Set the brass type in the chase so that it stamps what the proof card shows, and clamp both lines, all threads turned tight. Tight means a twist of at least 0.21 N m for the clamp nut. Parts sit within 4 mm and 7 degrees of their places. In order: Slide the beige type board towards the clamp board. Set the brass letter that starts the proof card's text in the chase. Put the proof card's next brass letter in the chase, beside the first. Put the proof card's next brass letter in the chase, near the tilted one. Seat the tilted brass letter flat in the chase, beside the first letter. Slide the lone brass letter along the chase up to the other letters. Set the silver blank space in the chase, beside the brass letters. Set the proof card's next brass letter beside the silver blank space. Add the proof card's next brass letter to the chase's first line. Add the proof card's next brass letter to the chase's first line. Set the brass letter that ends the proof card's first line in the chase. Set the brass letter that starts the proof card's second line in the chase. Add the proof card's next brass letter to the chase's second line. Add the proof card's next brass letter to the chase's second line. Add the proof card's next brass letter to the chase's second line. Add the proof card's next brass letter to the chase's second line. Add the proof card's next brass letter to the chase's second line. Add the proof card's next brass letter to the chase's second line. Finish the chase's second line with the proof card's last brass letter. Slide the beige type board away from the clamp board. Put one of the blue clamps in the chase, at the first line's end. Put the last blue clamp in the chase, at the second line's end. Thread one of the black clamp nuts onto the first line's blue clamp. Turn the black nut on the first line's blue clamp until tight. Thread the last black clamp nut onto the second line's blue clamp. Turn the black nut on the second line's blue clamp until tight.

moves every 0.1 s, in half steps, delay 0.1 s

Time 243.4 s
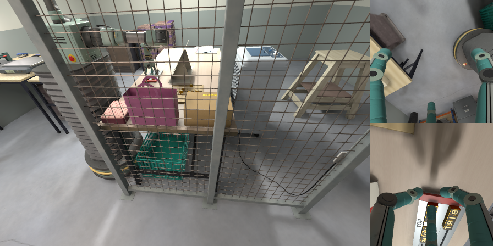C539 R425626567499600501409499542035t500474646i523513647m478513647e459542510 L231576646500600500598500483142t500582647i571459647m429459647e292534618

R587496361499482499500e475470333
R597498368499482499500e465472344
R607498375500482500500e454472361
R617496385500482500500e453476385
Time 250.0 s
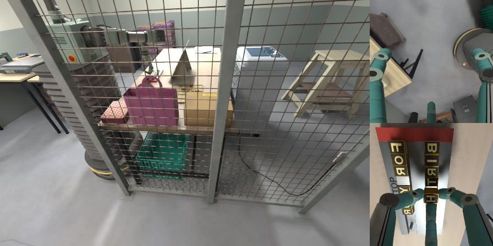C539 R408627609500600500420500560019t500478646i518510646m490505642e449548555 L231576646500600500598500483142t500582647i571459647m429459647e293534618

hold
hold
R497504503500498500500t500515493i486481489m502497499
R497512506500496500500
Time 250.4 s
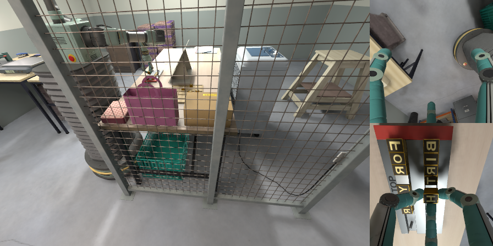C539 R408627610500600500420499560019t500478646i518510646m490505642e449548555 L231576646500600500598500483142t500582647i571459647m429459647e292534618

R497522506
R499526501
R499526499
R499520499
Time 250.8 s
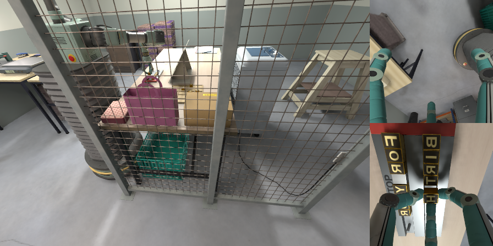C539 R408631611499600500419499558019t500478646i518510646m490505643e448551556 L231576646500600500598500483142t500582647i571459647m429459647e292534618

R497512497
R499506496
R496502493
R497500492t500512495i487489493m501498499
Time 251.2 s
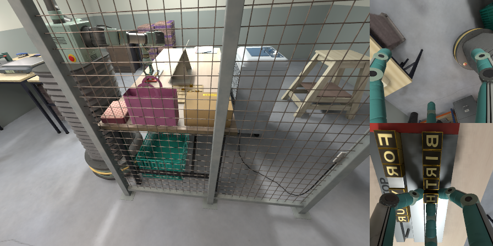C539 R408634610499600500419499558019t500478646i518509646m490505643e448552556 L231576646500600500598500483142t500582647i571459647m429459647e292534618

Rt500504499i496495498m500499500
Rt500499500i501500500m499500500
Rt500498500i503500500m499501500
Rt500497500i503501500m498502500
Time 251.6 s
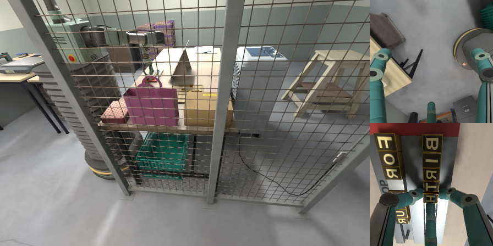C539 R408634610499600500419499558022t500476646i518511646m489505643e448552555 L231576646500600500598500483142t500582647i571459647m429459647e292534618

hold
Ri502500500
Rt500499500
hold
Ri501500500
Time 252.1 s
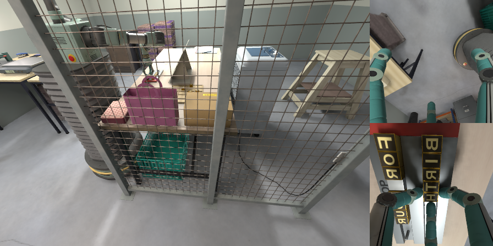C539 R408634610499600500419499558026t500475645i521511646m487507643e448552555 L231576646500600500598500483142t500582647i571459647m429459647e292534618

hold
Rt500500499
hold
Rt500501500
Rt500502500
R499492499
R499486499t500501500
R497474497
R497460497499498499500
R500456486499492499500
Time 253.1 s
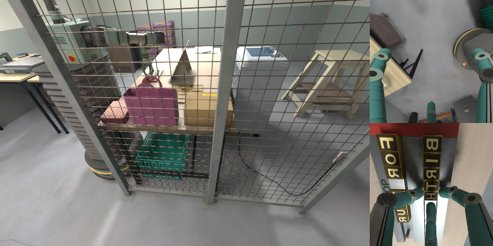C539 R408632610499600500419499558026t500476645i521511646m487507643e448551555 L231576646500600500598500483142t500582647i571459647m429459647e292534618

R504462465500482500500t500499501i501501501m494504502
R513474429500466500500m493505503e526472450
R522486391500446500500t500499501i501501500m493505503
R533492365500432500500i500501500m495503502
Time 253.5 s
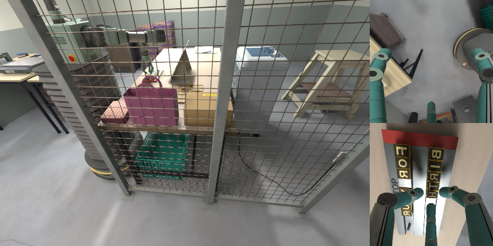C539 R410627603500600500412500548031t500475646i522512647m482510645e452546547 L231576646500600500598500483142t500582647i571459647m429459647e292534618

R541496348500422500500t500499500m497502501
R550496348500420500500
R557496349499418501500m499501500
R566496355499420501500
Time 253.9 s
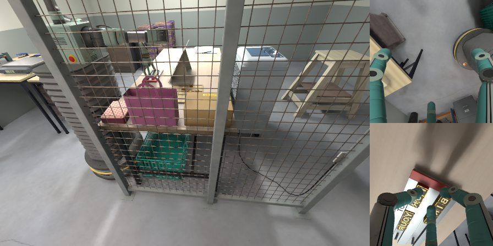C539 R418626578500600501400500505035t500474646i522513647m478512646e459543522 L231576646500600500598500483142t500582647i571459647m429459647e292534618

R576498359500418500500
R586498363499418499500
R596498370499418499500
R604496378499418499500
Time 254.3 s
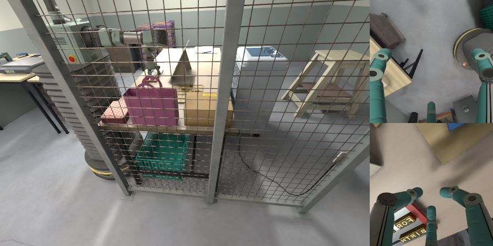C539 R431626555499600500409500459035t500474646i522513647m478513646e456540491 L231576646500600500598500483142t500582647i571459647m429459647e292534618

R611498385500418500500
R619496395500418500500e457466400
R626496402500418500500e464472428
R633496412501418499500e474474452
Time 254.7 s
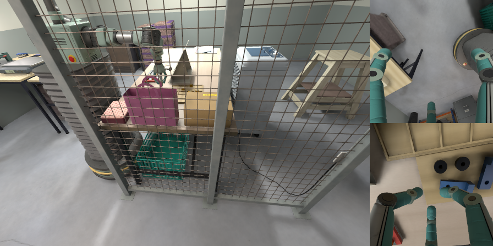C539 R451626536499600500438499422035t500474646i522513647m478513646e449534472 L231576646500600500598500483142t500582647i571459647m429459647e292534618

R640498419501416499500e487482479
R645498428501416499500e499488499
R648500437500416497500e509494517
R645500445500420497500e520504536
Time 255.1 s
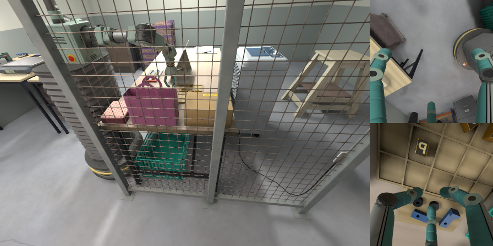C539 R475627523499600500481500402035t500474646i522513647m478513646e448532469 L231576646500600500598500483142t500582647i571459647m429459647e292534618

R638502455500424497500e528516549
R614502469501438499500e526518551
R579502479501456499500e520520539
R542500488500476497500
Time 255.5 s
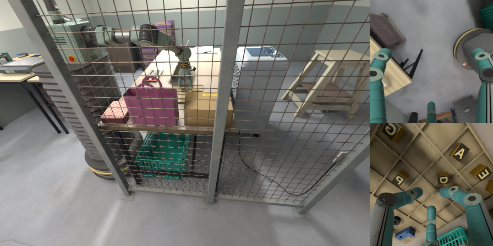C539 R498627516499600500522500402035t500474646i522513647m478513646e451534476 L231576646500600500598500483142t500582647i571459647m429459647e292534618

R517498494
R503496497499496499500
hold
hold
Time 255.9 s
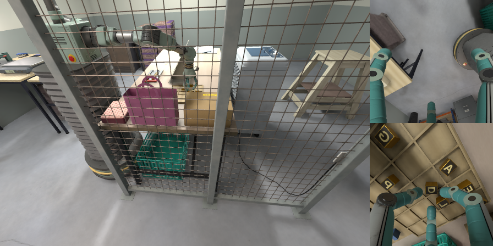C539 R501628515500600500529500404035t500474646i522513647m478513646e452535478 L231576646500600500598500483142t500582647i571459647m429459647e292534618

R499498499
hold
R499506499
R499514499
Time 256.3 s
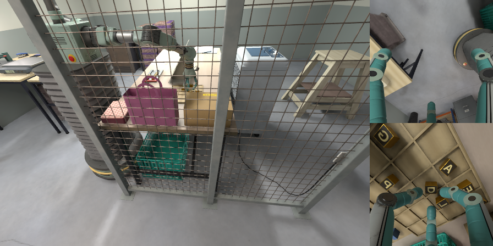C539 R501628515500600500529500404035t500474646i522513647m478513646e452535478 L231576646500600500598500483142t500582647i571459647m429459647e292534618

R497528500
R497534500
R499532499
R499522499
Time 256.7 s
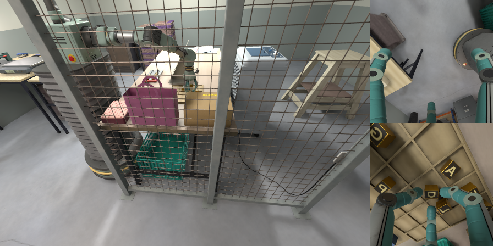C539 R501634515500600499529500404035t500474646i522513647m478513646e453537480 L231576646500600500598500483142t500582647i571459647m429459647e292534618

hold
hold
R497498497
Rt500504500i496498500m503498500
Rt500512500i490494500m510494500
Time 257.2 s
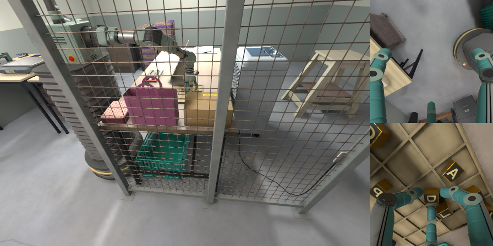C539 R501635515500600500529500404034t500475646i522512647m478513646e453537481 L231576646500600500598500483142t500582647i571459647m429459647e292534618

Ri490494500m510494500
Rt500502498i495497497m504498498
Rt500507495i488491492m507496494
Rt500513491i481486486m513493490
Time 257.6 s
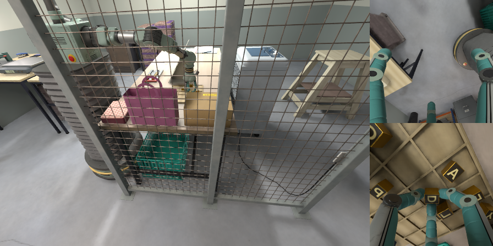C539 R501635515500600500529500404022t500478647i517512647m487507644e453537481 L231576646500600500598500483142t500582647i571459647m429459647e292534618

Rt500515493i483487489
Rt500517493i482486489m511494494
hold
Rt500512496i489488494m504498499
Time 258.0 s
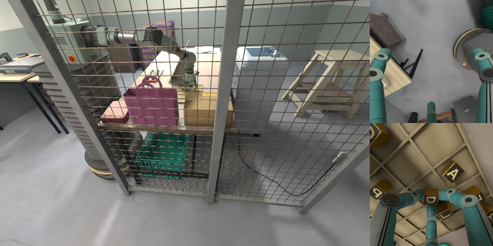C539 R501636515500600500529500404019t500479646i516512646m490506642e453537481 L231576646500600500598500483142t500582647i571459647m429459647e292534618

hold
Rt500512495i489487493m505497498
R499496499
R499492499
R499482499
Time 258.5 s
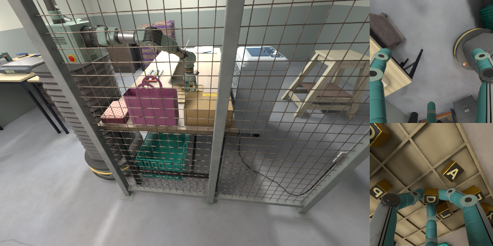C539 R501635515500600500529500404019t500479647i516511646m490506643e453537481 L231576646500600500598500483142t500582647i571459647m429459647e292534618

R499468499
R496450499i489486492
R483446503500508500500
R462450508500518500500
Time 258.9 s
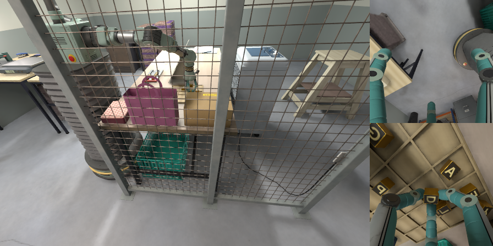C539 R501630515500600500529500404019t500479647i516511646m490506643e452535478 L231576646500600500598500483142t500582647i571459647m429459647e292534618

R428466519500536500500t500514493i487484491m506496496e481482462
R392480531500554500500t500516493i486483490m508495495e477486455
R365490545500570500500t500517492i484482488m510494494e478492459
R351494556500578500500e484496471
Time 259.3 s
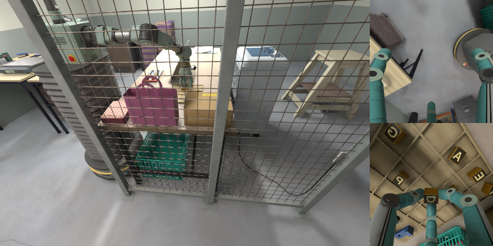C539 R489625519500600499507499400019t500479647i517511646m490506643e448532471 L231576646500600500598500483142t500582647i571459647m429459647e292534618

R348496565500582500500m509494495
R351496573500582500500i484482488
R356496580500582500500
R360496590501582501500e529532553
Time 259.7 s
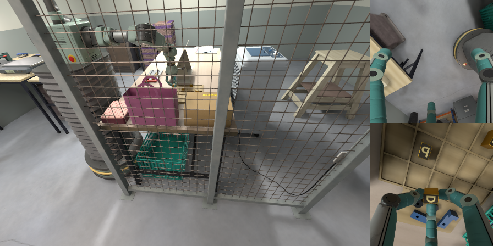C539 R464625530500600499462499408019t500479647i517510646m491506643e449532471 L231576646500600500598500483142t500582647i571459647m429459647e292534618

R366496598501584501500e538538576
R374496607501584501500e545538605
R383496615500584500500e546532634
R390498622500584500500i484481488m507495496
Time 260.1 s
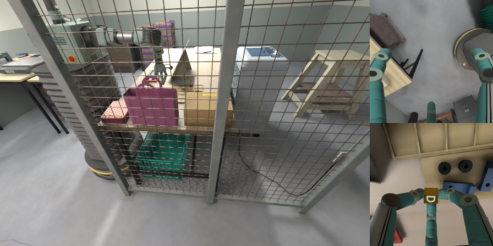C539 R442625546500600500423500436019t500479647i517510646m491506643e455538486 L231576646500600500598500483142t500582647i571459647m429459647e292534618

R400496629500584500500
R409496634500584500500
R417496640500582500500
R426496645501582501500e489518681
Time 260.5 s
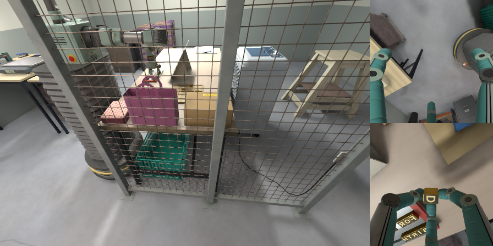C539 R425625568500600499402500479019t500479647i517510646m491506643e459543516 L231576646500600500598500483142t500582647i571459647m429459647e292534618

R433498650501582501500e474516676
R443498654503584500500
R451500651501580499500
R461504643500576500500
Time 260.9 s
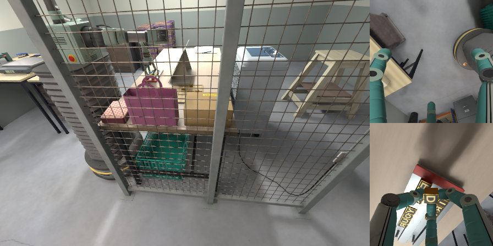C539 R414626594500600500404500527019t500479647i517510646m491506643e454546544 L231576646500600500598500483142t500582647i571459647m429459647e292534618

R471506616500562500500
R483506581501542501500t500518491m506495496
R489502543501524499500
hold
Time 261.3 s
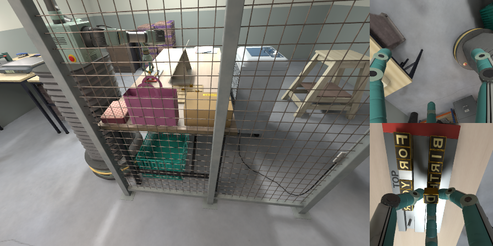C539 R409627613499600499418500557019t500479647i517510646m491506643e447549557 L231576646500600499598500483142t500582647i571459647m429459647e292534618

hold
hold
Ri484480488m505496497
hold
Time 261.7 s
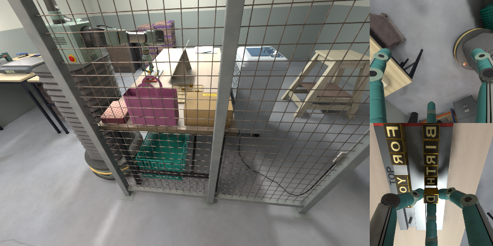C539 R409627614500600500420500560019t500479646i517510646m491506643e447549558 L231576646500600500598500483142t500582647i571459647m429459647e292534618

R500498500
R500504503500496500500
R500512506500494500500
R499522504500494500500
R499528501
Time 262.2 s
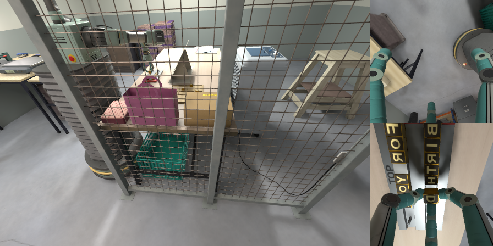C539 R409629615500600500418500558019t500479646i517510647m491506643e446550559 L231576646500600500598500483142t500582647i571459647m429459647e292534618

R499526499
R499520499i484480487m504496497
R497512497
R497508497
